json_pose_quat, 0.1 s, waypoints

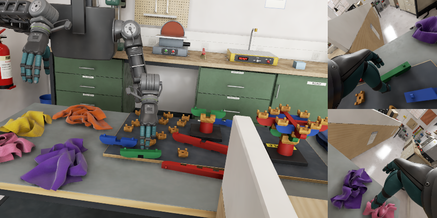R 636 5 304, 0 0 -100, 100 0 0, 96, tips 15 -12 123, 21 106 124, 4 106 125, -13 107 122. L 619 359 76, 0 1 -100, -100 -7 0, 66, tips 15 -6 124, 23 -88 126, 7 -87 125, -10 -40 66. Base. Camera 1573 373 549, -94 5 -34, 2 100 7
{"right": {"position": [0.636, 0.005, 0.304], "rotation": [0.000, 0.707, 0.707, 0.000], "gripper": 0.096, "thumb": [0.015, -0.012, 0.123], "index": [0.021, 0.106, 0.124], "middle": [0.004, 0.106, 0.125], "ring": [-0.013, 0.107, 0.122]}, "left": {"position": [0.619, 0.359, 0.076], "rotation": [0.004, -0.732, 0.682, 0.001], "gripper": 0.066, "thumb": [0.015, -0.006, 0.124], "index": [0.023, -0.088, 0.126], "middle": [0.007, -0.087, 0.125], "ring": [-0.010, -0.040, 0.066]}, "base": [0.000, 0.000, 0.000]}

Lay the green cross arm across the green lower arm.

{"left": {"position": [0.627, 0.348, 0.068], "rotation": [0.004, -0.719, 0.695, -0.002], "thumb": [0.015, -0.006, 0.125], "middle": [0.007, -0.088, 0.125]}}
